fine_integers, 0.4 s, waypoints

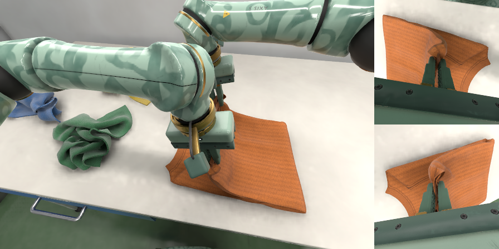R 530 -89 920, -8 -33 -94, -19 -92 34, 8. L 353 -57 921, -7 -33 -94, 20 92 -34, 7. Base. Head 0 52. Camera 199 0 1237, 62 0 -79, 0 -100 0
53013,-8896,92006,27832,-2826,-698,765,35312,-5652,92133,-3329,-30434,5295,748,0,0,0,-7,9076

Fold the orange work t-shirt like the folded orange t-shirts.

53434,-6750,88536,27153,-2789,-728,477,35831,-3589,88572,-3289,-30128,6389,485,1,17,-1,-27,9076
